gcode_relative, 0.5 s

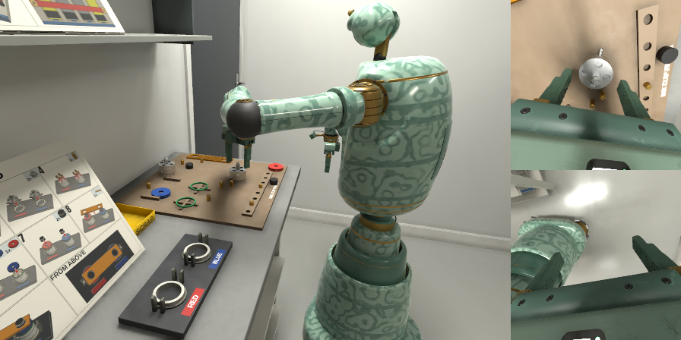R 286 -295 767, 0 0 -100, 28 -96 0, 110. L 455 236 925, 0 0 -100, -98 21 0, 73. Base. Camera -87 1119 1331, 43 -81 -39, -88 -48 3

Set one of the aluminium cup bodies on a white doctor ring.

T2 G91 G1 X-0.6 Y-0.2 Z-27.1
